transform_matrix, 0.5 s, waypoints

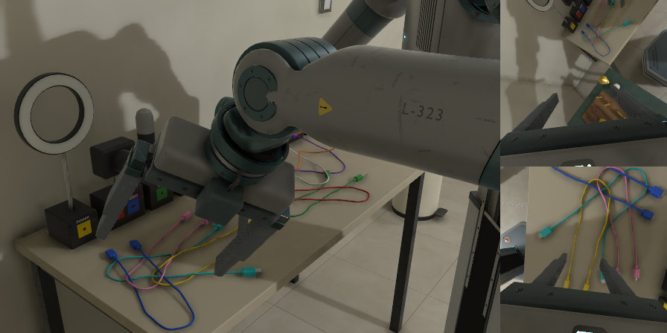R 458 -178 819, 8 9 -99, 77 -64 0, 82. L 493 369 1115, 48 -37 -79, -87 -15 -46, 128. Base. Camera 397 848 1425, 1 -91 -41, -100 -1 0
right matrix: 0.632 0.771 0.077 0.458 0.765 -0.637 0.095 -0.178 0.122 -0.001 -0.993 0.819; gripper: 0.082
left matrix: -0.047 -0.875 0.482 0.493 -0.916 -0.155 -0.370 0.369 0.398 -0.459 -0.794 1.115; gripper: 0.128
base: 0.000 0.000 0.000

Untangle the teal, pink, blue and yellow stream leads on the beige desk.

right matrix: 0.632 0.771 0.077 0.458 0.765 -0.636 0.095 -0.178 0.122 -0.002 -0.993 0.819
left matrix: -0.161 -0.949 0.270 0.505 -0.895 0.025 -0.446 0.285 0.417 -0.313 -0.853 0.988
